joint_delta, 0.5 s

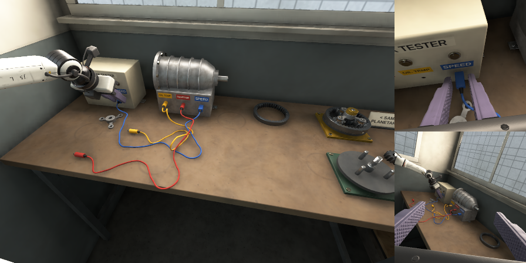R joints 0 50 62 117 -46 90 -34, 316 -335 1205, 50 86 -7, 86 -49 14, 128. L joints 106 66 -119 78 -97 40 26, 644 512 913, 63 9 -77, 13 -99 0, 30. Torso joints 320. Base. Head 18 42. Camera 150 25 1295, 71 22 -67, 30 -95 0

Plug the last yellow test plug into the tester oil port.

R499499500500499501499500 L567519488668317642816500 T501 B500500500 E499500
